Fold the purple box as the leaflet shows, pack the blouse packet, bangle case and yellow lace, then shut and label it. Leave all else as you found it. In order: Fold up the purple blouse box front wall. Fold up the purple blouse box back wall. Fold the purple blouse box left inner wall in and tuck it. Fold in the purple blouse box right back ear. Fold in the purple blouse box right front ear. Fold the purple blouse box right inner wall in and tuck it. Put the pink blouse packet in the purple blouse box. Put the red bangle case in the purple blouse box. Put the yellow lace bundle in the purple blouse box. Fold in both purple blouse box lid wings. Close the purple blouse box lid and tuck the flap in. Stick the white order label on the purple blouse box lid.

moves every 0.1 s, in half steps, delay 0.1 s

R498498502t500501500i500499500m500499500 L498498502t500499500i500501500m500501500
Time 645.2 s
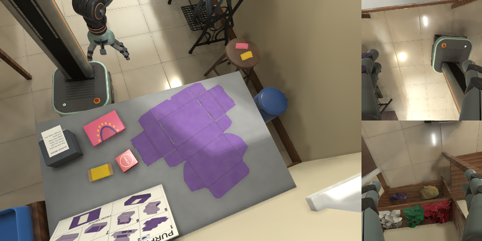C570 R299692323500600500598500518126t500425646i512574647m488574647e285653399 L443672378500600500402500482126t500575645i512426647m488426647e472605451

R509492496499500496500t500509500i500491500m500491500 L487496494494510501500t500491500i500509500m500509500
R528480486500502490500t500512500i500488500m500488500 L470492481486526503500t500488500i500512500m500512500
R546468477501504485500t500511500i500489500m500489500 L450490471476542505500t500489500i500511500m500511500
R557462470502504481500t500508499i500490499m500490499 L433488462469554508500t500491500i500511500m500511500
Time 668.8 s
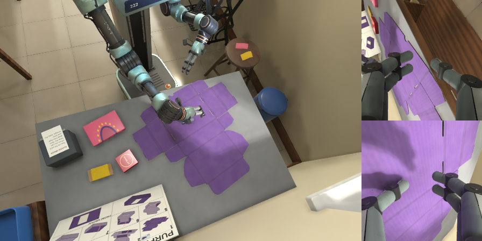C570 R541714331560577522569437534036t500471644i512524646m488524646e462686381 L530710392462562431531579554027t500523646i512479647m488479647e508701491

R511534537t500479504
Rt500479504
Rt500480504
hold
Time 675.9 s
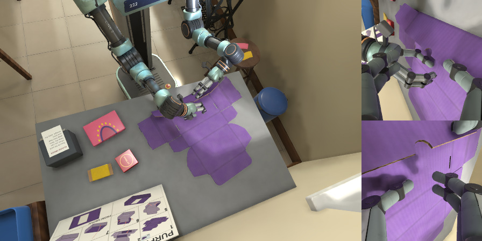C570 R543716336561576522568435534028t500479643i512524646m488524646e463687385 L542700354441557443539582542069t500543645i512457647m488457647e538697449

L523518502
L523518504
L523518504t500526497
L523518504t500525497
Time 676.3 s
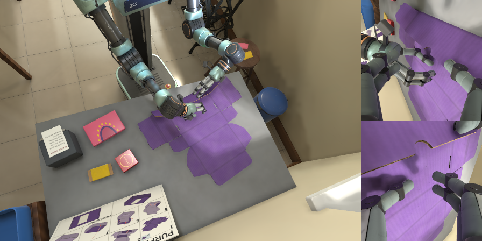C570 R543716336561576523568435534028t500479643i512524646m488524646e463687385 L543700355441557442539582541071t500545645i512457647m488457647e539697450

Rt500462503 L523516502
L523516502t500524497
L523516502t500523497
L523516502
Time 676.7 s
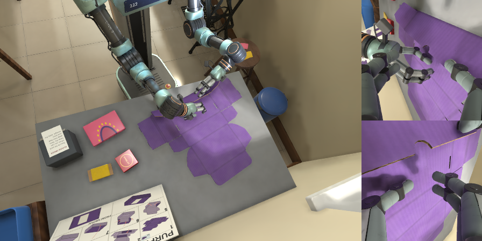C570 R543716336561576523568435534028t500478643i512524646m488524646e463687385 L545700355441557443539582542071t500545645i512457647m488457647e541697450

L523516502t500521498
L523514502
L523514502t500520498
L523514502t500519498
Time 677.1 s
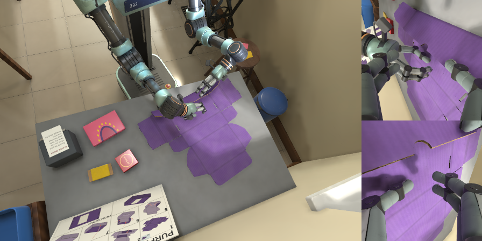C570 R543716336561576523568435534029t500478643i512524646m488524646e463687385 L546700356441557443539582542072t500546645i512457647m488457647e542697451

L521514502t500518498
L519510504
L511500516t500516499
L500490533t500515499
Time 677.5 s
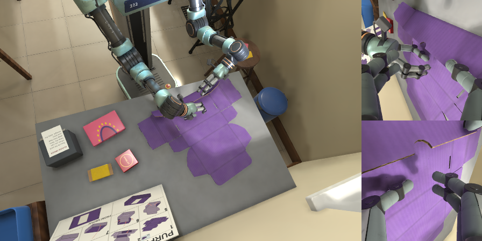C570 R543716336561576523568436534029t500478643i512524646m488524646e463687385 L548699358442557442539582542074t500548645i512457647m488457647e544697452

L486486545t500510499
L480490553t500502500
Rt500463504 L485512560500500498500t500497501
L498530562502500498500t500494501
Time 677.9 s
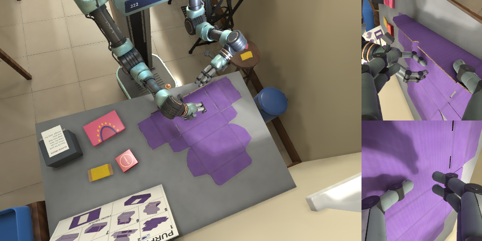C570 R544716336560577523569436534029t500478643i512524646m488524646e463688385 L545697368443558442540581542085t500559644i512457647m488457647e542700459

L521538557504500497500t500490501
L544540548504498497500t500489501
L558540538502498498500
L560534527502500498500t500495500
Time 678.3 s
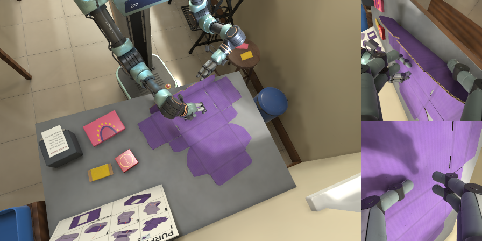C570 R544716336560577523569436534029t500478643i512524646m488524646e463687385 L550705381445561443542580544075t500549646i512457647m488457647e548701476

L540520515t500497500
Rt500464504
hold
hold
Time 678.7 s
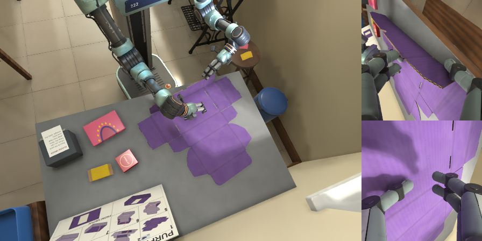C570 R544716336560577523569436534029t500478643i512524646m488524646e463687385 L557708384445561443543579544071t500545646i512457647m488457647e556699484

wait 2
L501502496
L501504496
hold
Rt500465504
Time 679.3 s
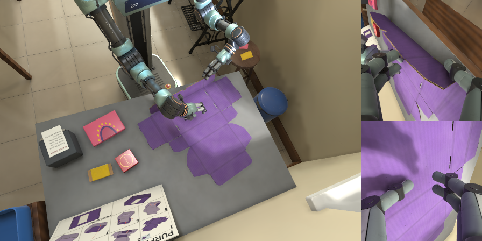C570 R544716336560577523569436534029t500478643i512524646m488524646e463687385 L557708384445561443543579544071t500545646i512457647m488457647e555699483

hold
hold
L468478480
L435456462
L427450447
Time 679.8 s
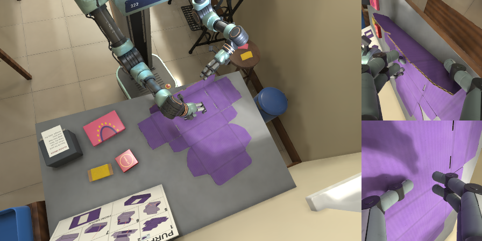C570 R544716336560577522569436534029t500478643i512524646m488524646e463687385 L552705381445561443542579544071t500545646i512457647m488457647e553700481

L434458442
L454470432
Rt500465505 L477486423
L491500424498502502500
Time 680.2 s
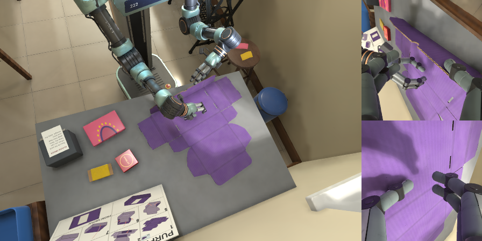C570 R544716336560577523569436534029t500478643i512524646m488524646e463687385 L539697368445561443543579544071t500545646i512457647m488457647e535701460

Rt500466505 L501510431497502505500
L508518446497502505500
L512524455
L514526467
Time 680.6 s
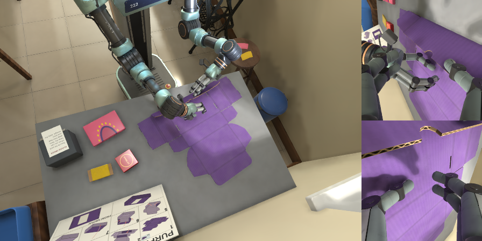C570 R543716336560577523569436534028t500479643i512524646m488524646e463688385 L539699355443559443541581543071t500545646i512457647m488457647e533697448

L513524475t500500499
L515520481498498498500
Rt500465504 L515514485t500503500
L516510489
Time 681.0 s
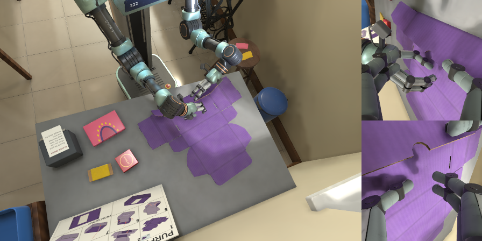C570 R543715336561576522568436535029t500478643i512524646m488524646e463687385 L541702352443560444540580544067t500541644i512457647m488457647e535696446

L517508493495500497500t500506501
L519508492
L519506494t500509502
L520506496t500510502
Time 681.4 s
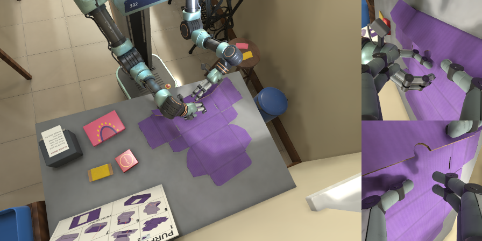C570 R544716336561576522568435534028t500479643i512524646m488524646e463687385 L542702352443560444540580544065t500539645i512457647m488457647e536696447

L520506498497500494500t500512501
L522506498t500513500
Rt500464504 L522506500t500515500
L522506500t500516500
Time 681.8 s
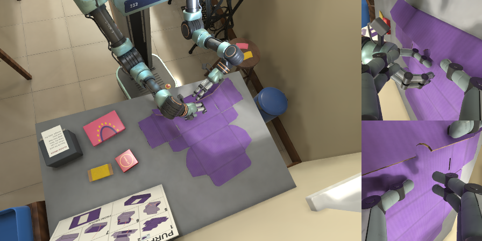C570 R544716336561576522568435534028t500479643i512524646m488524646e463687385 L543702353443560444540580544065t500539646i512457647m488457647e537696448

L522508500499500494500t500516500
Rt500463504 L522508500t500517499
L522508500499498494500t500518499
L523508502t500519499
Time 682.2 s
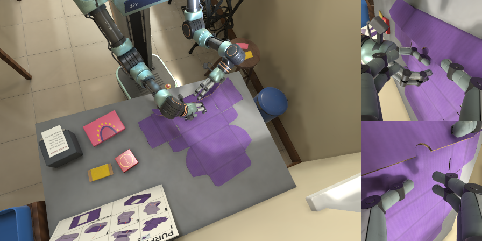C570 R544716336561576522568435534028t500479643i512524646m488524646e463687385 L544702354443560444540580544066t500540646i512457647m488457647e539696448

L523510502t500519499
L523510502t500520498
Rt500462503 L523510502499500494500
L523510502t500521498
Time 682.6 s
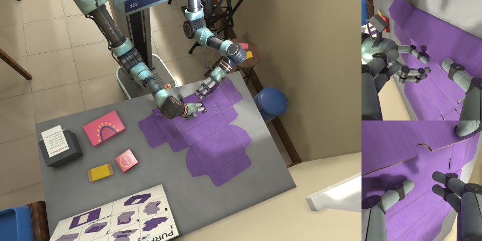C570 R544716336561576522568435534028t500479643i512524646m488524646e463687385 L546702355444560443541580544068t500542645i512457647m488457647e540697449

L521512502501500494500
L521512502t500521498
L519508504
L510494518
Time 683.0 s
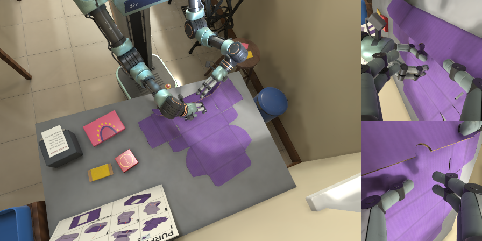C570 R544716336561576522568435534028t500479643i512524646m488524646e463687385 L548701356444561444541579545069t500543645i512457647m488457647e542696450

Rt500461503 L499482537
L483478550t500513499
L477484558t500504500
L482506565t500497501
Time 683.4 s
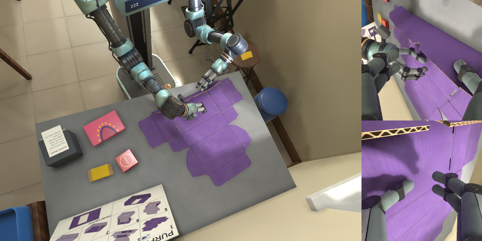C570 R544716336560576523568436534028t500479643i512524646m488524646e463688385 L546697364446562443543579545087t500561644i512457647m488457647e541698454

L497526566t500490502
L522534559t500486502
L544538550t500487501
L559536540
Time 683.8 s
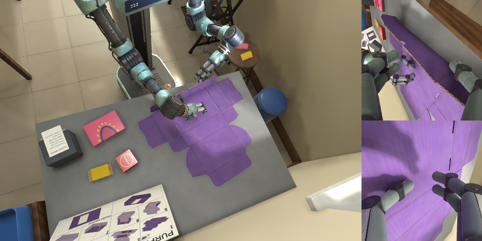C570 R544716336561576523568436534028t500479643i512524646m488524646e463687385 L548703378446562443543578545077t500551646i512457647m488457647e543702470

L559530529
L540518517
Lt500499500
Rt500461503
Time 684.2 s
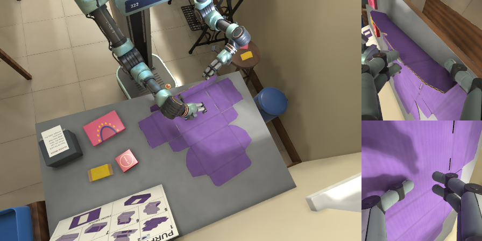C570 R544716336560576523569436534028t500479643i512524646m488524646e463687385 L558708384445562443543579544071t500545646i512457647m488457647e556699483

hold
hold
hold
L521498471500506500500
Rt500460503 L540494445500512500500
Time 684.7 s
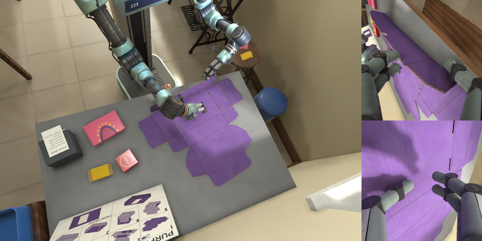C570 R544716336560576523568436534028t500479643i512524646m488524646e463687385 L557708383445562443543579545071t500545646i512457647m488457647e556699483

L536492432500516500500
L515494432500516500500
L491490432500516500500
L469488435502516498500
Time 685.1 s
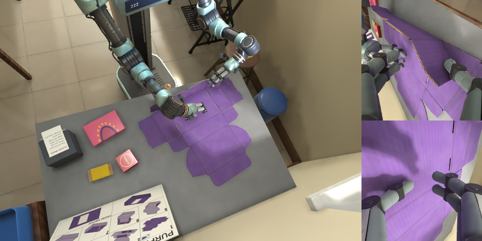C570 R544716336560576523569436534028t500479643i512524646m488524646e463687385 L564706371439561449547579539071t500545646i512457647m488457647e559695464

L452490450502516498500
L438492465500516500500
L434498486500516500500
L437504502500514500500t500498500
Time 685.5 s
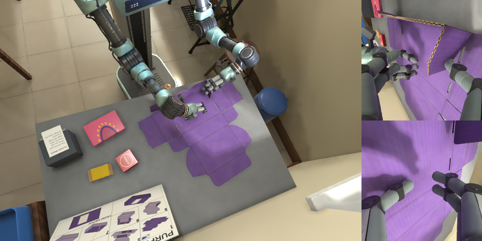C570 R544716336560576523569436534028t500479643i512524646m488524646e463687385 L554704360434562458552579533072t500546646i512457647m488457647e552693448

L447508510
L460510514500504500500
L478508510
Rt500461503 L498502502
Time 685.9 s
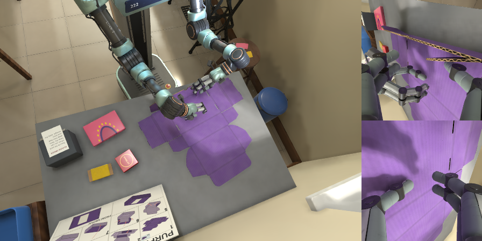C570 R544716336561576523568436534028t500479643i512524646m488524646e463687385 L542705362431562463555578529071t500545646i512457647m488457647e543695447

L534494487500494502500
L565490479500490502500
L570494492500488500500
L557500509500488500500
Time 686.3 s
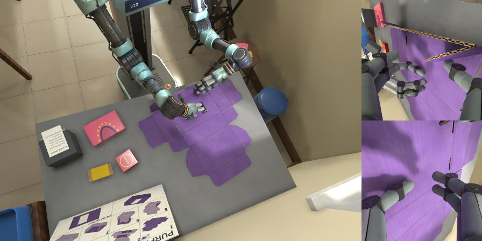C570 R544716336561576523568436534028t500479643i512524646m488524646e463687385 L548704360432562460553579531070t500544646i512457647m488457647e548693447

L549502519500490500500t500501500
L543502524500488500500
L518502541500480500500
L489498557500472500500
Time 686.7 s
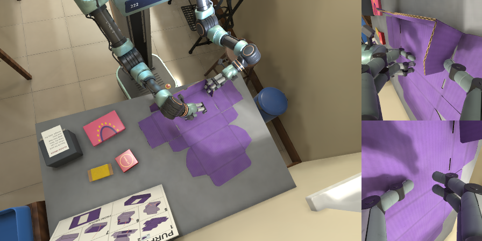C570 R544716336560576523569436534028t500479643i512524646m488524646e463687385 L559704364436562455550579536070t500544646i512457647m488457647e556693453

L469490559500468500500
L459482549500468500500
L449478518500470500500
L446476486500472500500
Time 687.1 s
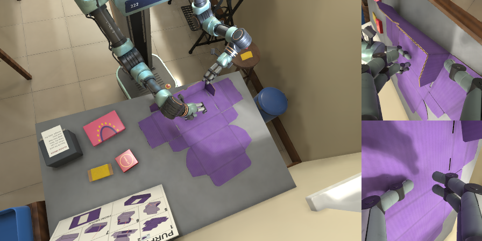C570 R544716336560576523569436534028t500479643i512524646m488524646e463687385 L554702376448562441541578546071t500545646i512457647m488457647e551700473

L470478463500482502500
L501482461
L526488495
L541494531t500496500i500504500m500504500
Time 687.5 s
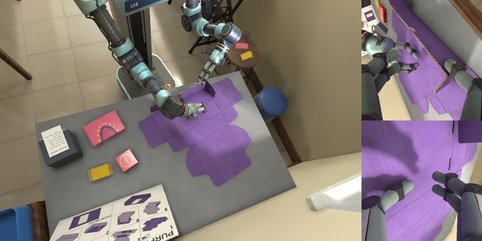C570 R544716336561576523568435534028t500479643i512524646m488524646e464687385 L548697371457562434534579552072t500546646i512457647m488457647e538702467

L556508526500502500500t500488500i500512500m500512500
L567520499500504500500t500488500
L569526478500504500500t500488500i500512500m500512500
L570526472t500488500i500512500m500512500
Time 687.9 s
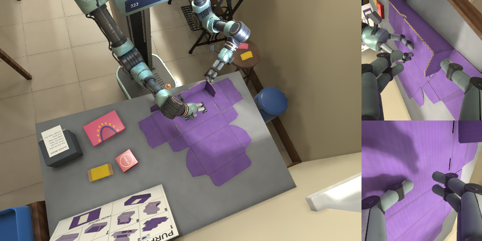C570 R544716336560576522569436534029t500478643i512524646m488524646e463687385 L559698374456562435535579551055t500537646i512465647m488465647e554699474

L570524470500502500500t500494500i500504500m500504500
L567522467500504500500t500493499i500506499m500506499
Rt500462504 L564520461t500497500i500504500m500504500
L562518453500502498500t500495499i500505499m500505499
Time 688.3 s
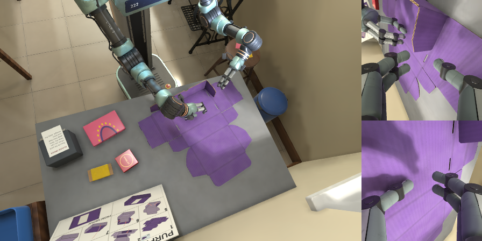C570 R544716336560576523569436534029t500478643i512524646m488524646e463687385 L574703368454562436536579550036t500527646i512474647m488474647e563694469

L556516450500502498500t500488496i500510497m500510497
L553516447500502500500t500497499i500503499m500503499
L552518445502502500500t500492498i500507499m500507499
L550520443502502498500t500504503i500497502m500497502
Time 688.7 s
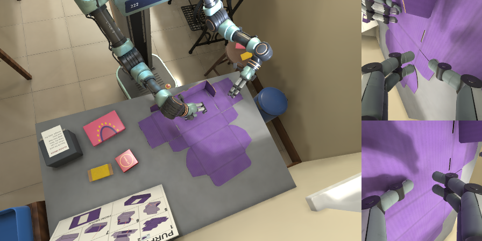C570 R544716336560576523569436534028t500478643i512524646m488524646e463687385 L587707358452561437537579549019t500518643i512482645m488482645e569688456

L546524444500502498500t500504502
Rt500463504 L539528448500502500500
L524520467
L508510488
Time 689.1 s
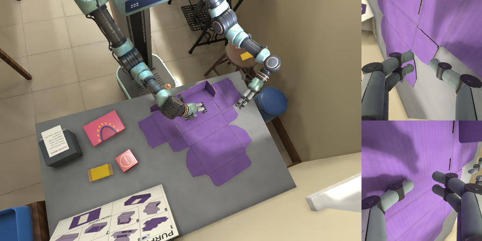C570 R544716336560576523569436534028t500479643i512524646m488524646e463687385 L597712346450561438538579548024t500521645i512480647m488480647e574675441

hold
hold
hold
hold
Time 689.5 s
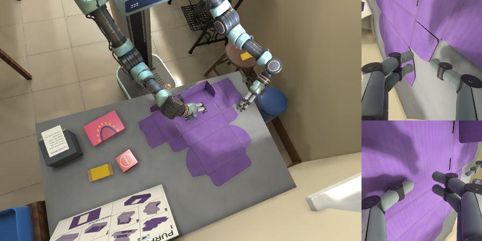C570 R544716336560576523569436534028t500479643i512524646m488524646e463688385 L598713345451561438538579548026t500522645i512479647m488479647e574674439

hold
L500500500
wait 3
B500502499
R496540509507498503500 L500500502 B499504496
R498540511507496503500 L503502504500498500500 B499507493
